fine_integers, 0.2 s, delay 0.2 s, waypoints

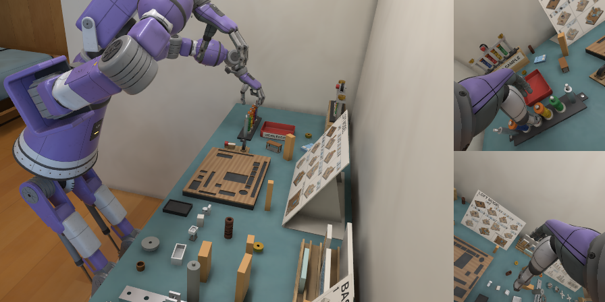R 462 -26 1304, 0 0 -100, 100 0 0, 96, tips 15 -12 123, 21 106 124, 4 106 125, -13 107 122. L 429 644 940, 0 0 -100, -100 1 0, 51, tips 15 -15 124, 23 -80 125, 6 -80 125, -10 -40 64. Base. Camera 721 -963 1552, -21 86 -47, 96 27 6
46205,-2606,130419,-22208,-22211,-8,9600,1494,-1205,12306,2111,10565,12424,395,10632,12532,-1255,10668,12163,42882,64443,93963,-22138,22264,-41,5076,1508,-1453,12436,2329,-8033,12528,586,-8025,12510,-990,-4005,6428,0,0,0

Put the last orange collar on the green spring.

46188,-2589,130403,-22219,-22203,4,9600,1492,-1200,12307,2112,10562,12425,393,10631,12533,-1256,10665,12164,42879,64440,95858,-22262,22220,-11,5122,1519,-1416,12439,2342,-7979,12530,592,-7992,12516,-989,-3998,6561,-6,-49,0
